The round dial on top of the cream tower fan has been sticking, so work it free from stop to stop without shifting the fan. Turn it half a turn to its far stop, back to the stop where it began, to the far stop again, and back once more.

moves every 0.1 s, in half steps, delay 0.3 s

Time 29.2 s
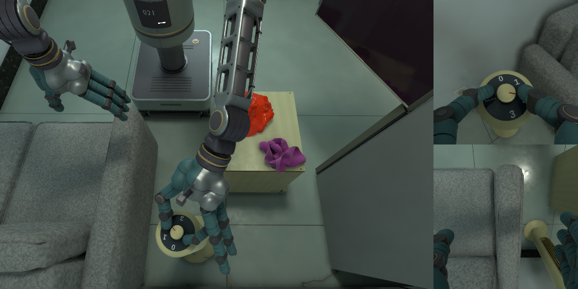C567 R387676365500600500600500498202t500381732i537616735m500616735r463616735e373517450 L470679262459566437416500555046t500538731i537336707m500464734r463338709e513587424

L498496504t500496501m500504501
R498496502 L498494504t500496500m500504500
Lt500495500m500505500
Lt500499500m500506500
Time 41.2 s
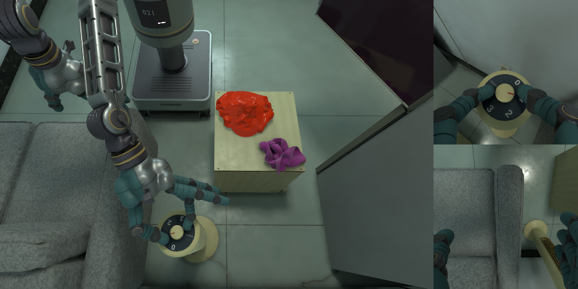C567 R387676365500600500600500498202t500381732i537616735m500616735r463616735e373517450 L468679262538566435414500449045t500538732i537336707m500465734r463336707e431588426

hold
L502498502t500495500m500504500
Lt500495500m500504501
Lt500500499m500504501
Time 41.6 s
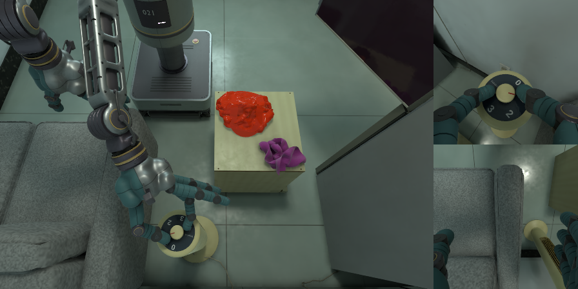C567 R387676365500600500600500498202t500381732i537616735m500616735r463616735e373517450 L469679262538566435414500449039t500534732i537336707m500467734r463336707e431588426

Lt500497499m500503499
Lt500491497i500507506m500513495r500505504
L502498504502508500500t500484495i500510508m500522491r500510508
L506500503504522502500t500482493i500510508m500525490r500510508
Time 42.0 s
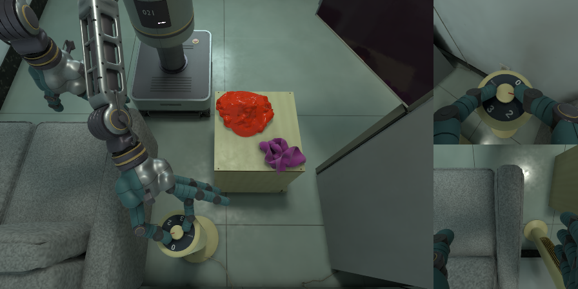C567 R387676365500600500600500498202t500381732i537616735m500616735r463616735e373517450 L469680262538566435414500449033t500531732i537336707m500470735r463336707e431588426

R502496502 L509500505506532503500t500482494i500510508r500510508
L511502507508536503500i500510507r500510507
R502498502 L511502507508538503500i500511507r500510507
L511502507508538503500i500511507m500524491r500511507
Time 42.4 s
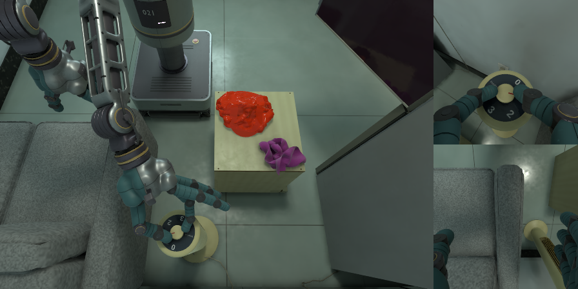C567 R387676365500600500600500499202t500381732i537616735m500616735r463616735e373517450 L469680262534566433411501455028t500529732i537345714m500473733r463344713e432584426

L511502507506538503500i500511507r500511507
L511502505506540503500i500511506r500511506
L511502505504540504500i500511506r500511506
R500496502 L511504505504540504500i500509505r500511506
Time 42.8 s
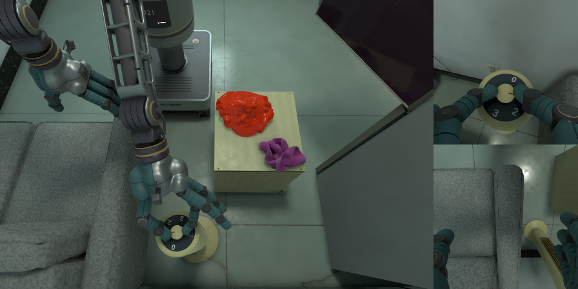C567 R387676365500600500600500498202t500381732i537616735m500616735r463616735e373517449 L469680262515569429402502480028t500529731i537357722m500473733r463356722e448568424

L509504505502540504500i500508504r500510505
L509502505500542504500
L508502503498542504500
L510502503499542506500
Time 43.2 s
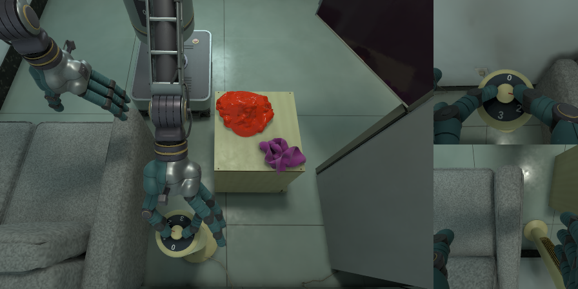C567 R387676365500600500600500498202t500381732i537616735m500616735r463616735e373517450 L469680262496570429400502507028t500529731i537370730m500472734r463369729e475563422

L508500503497540506500t500491497m500514495
L508498501493540507500t500499500i500499500m500502500r500499500
L508496501493532507500t500501500m500499500
L508496501495518507500t500502500m500499500
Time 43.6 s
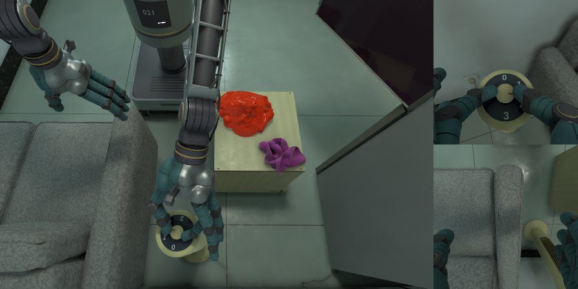C567 R387676365500600500600500498202t500381732i537616735m500616735r463616735e373517450 L469680262476570432406502535028t500528731i537375732m500472734r463375732e501572423

L502496502498498504500t500502500m500498500
L496494504502480500500t500502500m500497500
L493490507506466497500t500506499i500486492m500495500r500486492
L492492505506460497500t500508499i500478487r500478487
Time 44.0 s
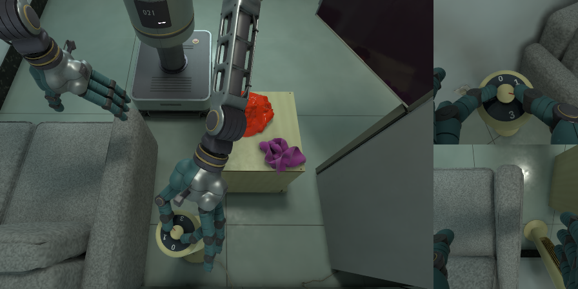C567 R388676365500600500600500499202t500381732i537616735m500616735r463616735e373517450 L469679262460567437416501554032t500531732i537374732m500471734r463374732e512586424

L492494505506456495500t500506500i500473483r500470481
L492496505506456495500t500502500i500479486m500498500r500476484
L492490501504454496500i500484488r500484488e346462488
L494490501504454496500i500490492r500492493e338484493
